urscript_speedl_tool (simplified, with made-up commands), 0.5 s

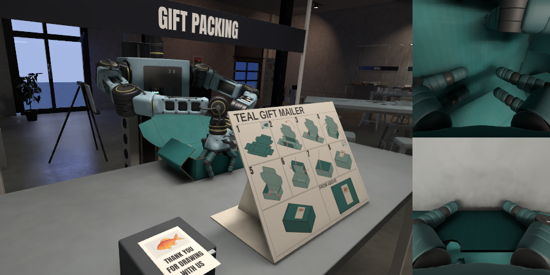R 49 337 813, 3 100 -4, -80 0 -60, 64, tips 19 -41 123, 19 39 124, -19 40 124, -19 -40 124. L 32 336 923, -44 83 -34, -66 -55 -51, 37, tips 19 27 112, 19 -26 111, -19 -26 111, -19 27 111. Base. Camera 349, 1 26 97, 100 -3 0

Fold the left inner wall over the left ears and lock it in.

right: speedl(in_tool([-0.001, 0.001, 0.004, 0.00, 0.00, 0.00]), a=5)
right: rq_move(110)
right: set_thumb([0.000, 0.000, 0.000])
right: set_index([0.000, 0.001, -0.002])
right: set_middle([0.000, 0.000, 0.000])
right: set_ring([0.000, 0.000, 0.000])
left: speedl(in_tool([-0.022, 0.072, -0.136, -0.10, -0.14, -0.09]), a=5)
left: rq_move(161)
left: set_thumb([0.000, 0.000, 0.000])
left: set_index([0.000, 0.008, -0.004])
left: set_middle([0.000, 0.007, -0.006])
left: set_ring([0.000, 0.000, 0.000])
set_base([0.000, 0.000, 0.000])
